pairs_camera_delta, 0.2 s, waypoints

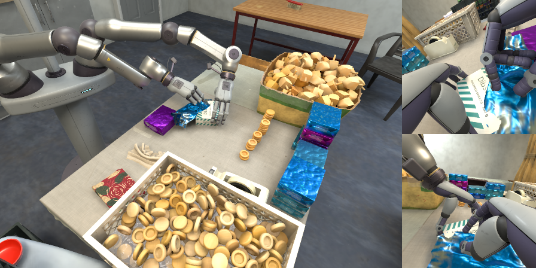R -8 -154 990, 52 45 72, 65 34 -68, 1, tips 16 35 137, 24 67 138, 5 37 98, -11 31 88. L 65 -101 998, -21 72 66, 6 -67 74, 106, tips 17 18 131, 29 -124 132, 6 -121 134, -18 -118 133. Camera 657, 4 -71 -70

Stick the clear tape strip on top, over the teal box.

R: position x=-3 y=-3 z=-2 grip=-1 thumb thumb_x=+0 thumb_y=+0 thumb_z=+0 index index_x=+0 index_y=+0 index_z=+1 middle middle_x=+0 middle_y=-1 middle_z=+0 ring ring_x=+0 ring_y=+0 ring_z=+0 | L: position x=+0 y=+0 z=+0 rotation rx=+0.1 ry=+0.0 rz=+0.0 thumb thumb_x=-1 thumb_y=-5 thumb_z=+2 index index_x=+5 index_y=+10 index_z=+4 middle middle_x=-5 middle_y=+5 middle_z=+1 ring ring_x=+0 ring_y=+0 ring_z=+0
